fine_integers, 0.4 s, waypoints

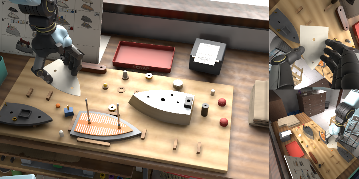R 608 -149 186, 5 -7 -100, 56 -82 9, 62, tips 0 -43 175, 30 43 178, 0 42 178, -30 34 177. Base. Camera -401 -324 1088, 71 -5 -71, -8 -100 -2
60844,-14889,18586,29201,9014,407,6196,0,-4294,17549,3034,4250,17809,0,4233,17804,-3034,3361,17708,0,0,0

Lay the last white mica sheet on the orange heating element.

54117,-22231,19962,26954,15394,347,4707,0,-3173,17352,3034,3480,17700,0,3464,17689,-3034,3346,17713,15,0,0
